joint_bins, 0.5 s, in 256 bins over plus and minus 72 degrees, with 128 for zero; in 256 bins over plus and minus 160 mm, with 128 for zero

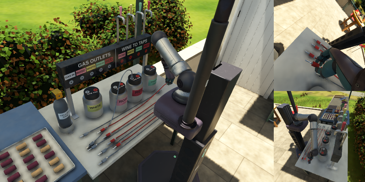R joints 20 73 -35 73 23 65 129, 402 -357 85, 19 4 -98, -98 7 -19, 9, tips 14 32 124, 25 58 126, 4 56 125, -10 42 56, -22 41 51. Torso joints 771. Base. Camera -288 766 993, 53 -57 -62, -70 -71 5

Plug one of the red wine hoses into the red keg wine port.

139 114 134 133 136 157 125 0 128 128 128 128 128 128 128 127 127 127 129 127 128 128 128 128 128 128 128
